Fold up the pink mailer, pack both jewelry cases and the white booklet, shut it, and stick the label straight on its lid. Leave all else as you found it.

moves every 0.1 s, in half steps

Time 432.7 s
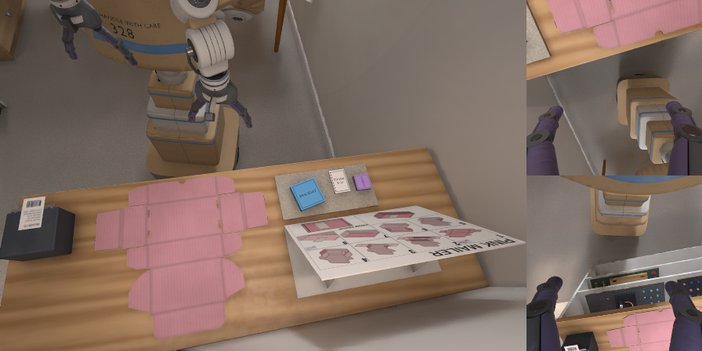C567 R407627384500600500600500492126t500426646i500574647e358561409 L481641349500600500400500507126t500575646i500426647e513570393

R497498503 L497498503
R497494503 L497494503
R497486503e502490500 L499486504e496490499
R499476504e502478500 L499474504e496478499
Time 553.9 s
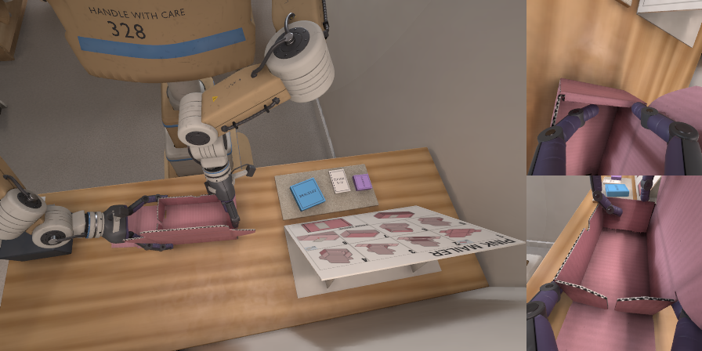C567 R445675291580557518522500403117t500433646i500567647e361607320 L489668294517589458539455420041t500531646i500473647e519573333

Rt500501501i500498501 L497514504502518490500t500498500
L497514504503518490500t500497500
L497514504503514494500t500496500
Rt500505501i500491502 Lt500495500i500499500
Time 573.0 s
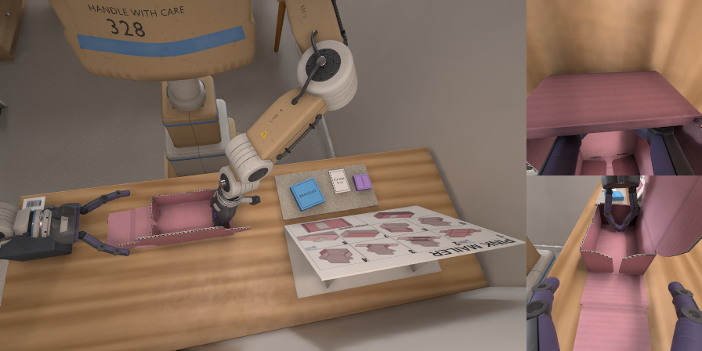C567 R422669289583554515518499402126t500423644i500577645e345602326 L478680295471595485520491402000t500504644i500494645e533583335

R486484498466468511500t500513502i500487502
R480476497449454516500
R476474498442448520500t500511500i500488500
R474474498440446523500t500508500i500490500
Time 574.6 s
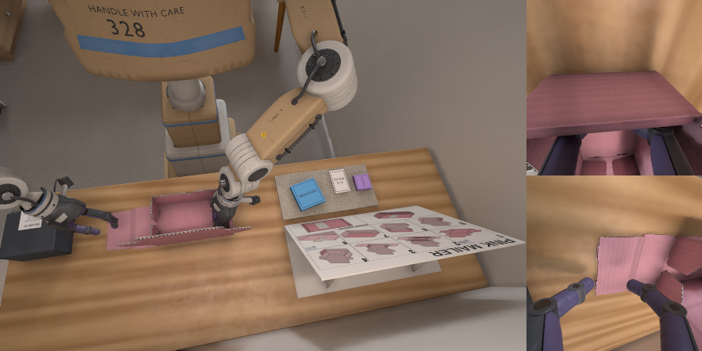C567 R408674286540591487590463523039t500468646i500524647e340584323 L478680295471595485520491402000t500504644i500494645e533583335

Rt500512500
R502498500t500507498i500486496
Rt500505500i500499500
R502506500t500502500
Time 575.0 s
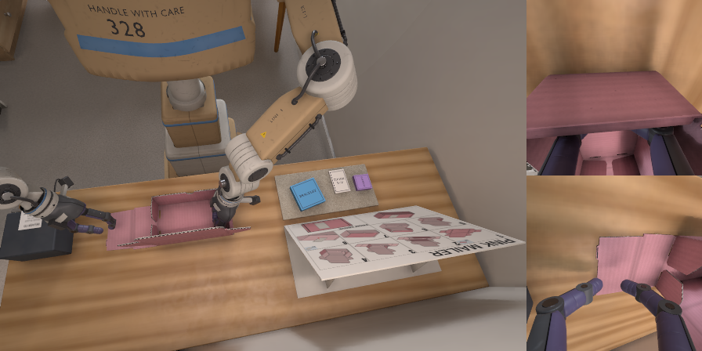C567 R408674286540591487590463522023t500478646i500517646e340584323 L478680295471595485520491402000t500504644i500494645e533583335

R502522500i500505501
R502528500
R506520501i500501500
R510508502500500500500
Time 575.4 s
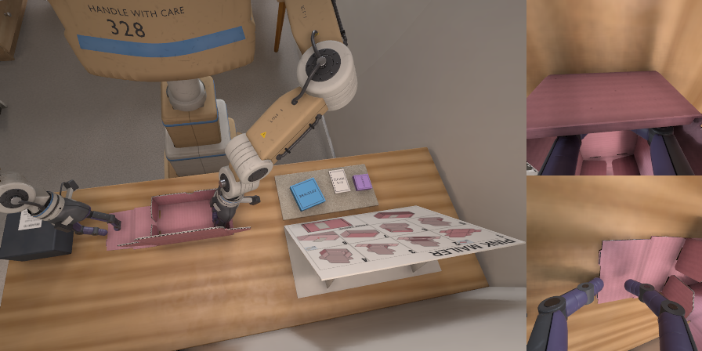C567 R408679286540591487590463522025t500478646i500521647e342586322 L478680295471595485520491402000t500504644i500494645e533583335

R514502504e511496492
R514498504e511496492
R517498505
R517498505
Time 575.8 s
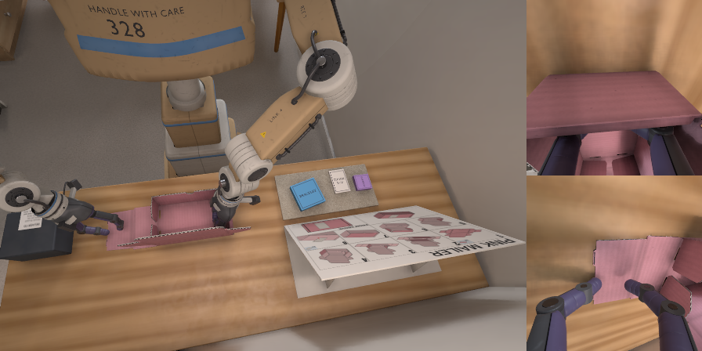C567 R410679286539591487591464522029t500475646i500521647e343586321 L478680295471595485520491402000t500504644i500494645e533583335

R514494504
R510490503t500505500
R510482503t500507499
R512474504t500509498
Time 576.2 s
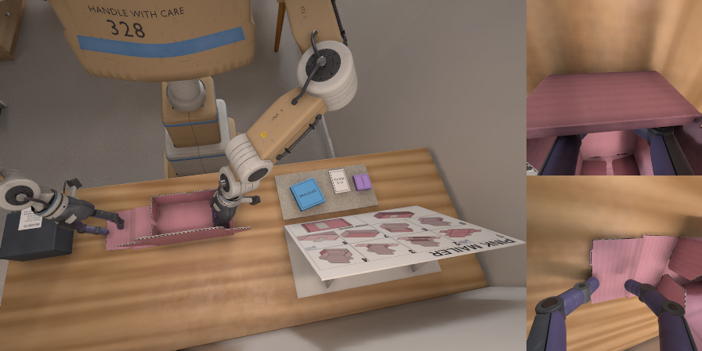C567 R411676287539591487591464522032t500473648i500521647e343585321 L478680295471595485520491402000t500504644i500494645e533583335

R516468504t500510498
R520466503t500511497
R528462504t500512497
R533464507t500513496
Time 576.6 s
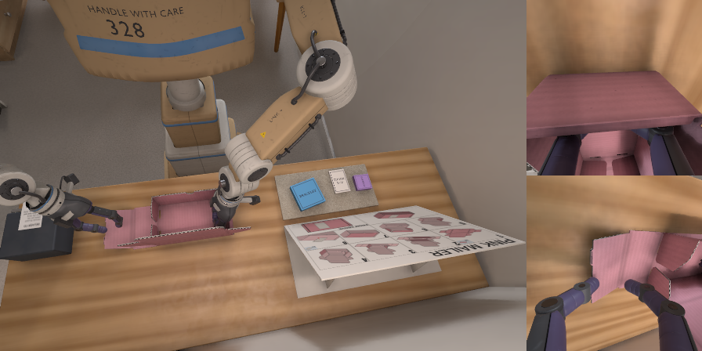C567 R413670287539591486591465522031t500473647i500521647e343582320 L478680295471595485520491402000t500504644i500494645e534583335

R539466508t500514496
R535476507t500515496
R525492506
R511502506
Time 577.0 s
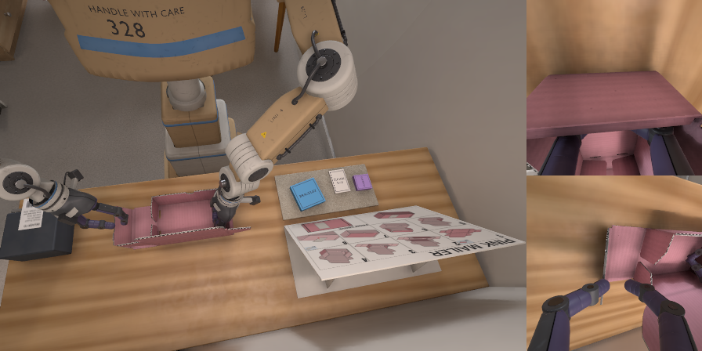C567 R418665287539591486591464523016t500488643i500521647e346579319 L478680295471595485520491402000t500504644i500494645e533583335

Rt500501500
Rt500497502
Rt500495503
R486502502503498496500t500493503
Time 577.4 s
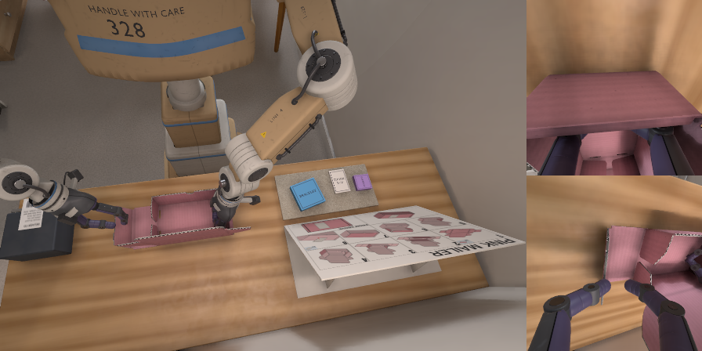C567 R417665287540591487590463523017t500487644i500521647e345579319 L478680295471595485520491402000t500504644i500494645e533583335

R464504499502496490500t500492503
R448514496502496484500t500493502
R444524494503496482500
R454530495503498482500
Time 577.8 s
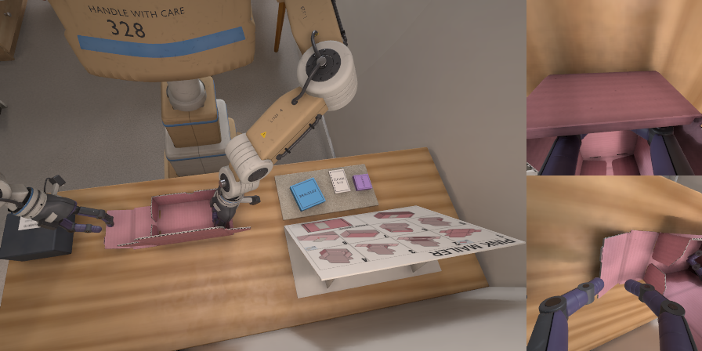C567 R407670286550586490585454524026t500479646i500521647e337582325 L478680295471595485520491402000t500504644i500494644e533583335

R470530495502498484500
R486520498502498490500
R496508501
hold
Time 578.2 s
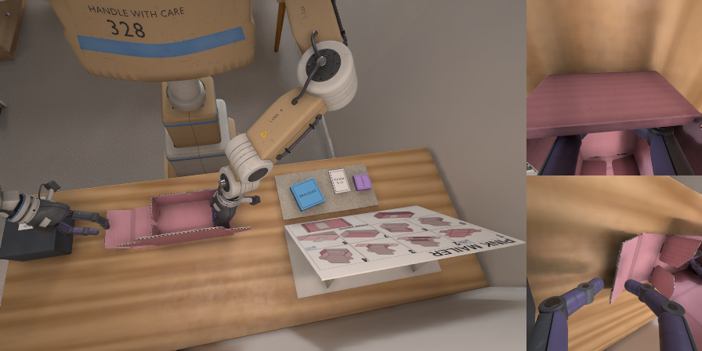C567 R404673286555583491582448524026t500478646i500521647e334586327 L478680295471595485520491402000t500504644i500494644e533583335

hold
R515510508t500498500i500502500e509504493
R526522514500502500500t500491500i500509500e513510492
R528520512
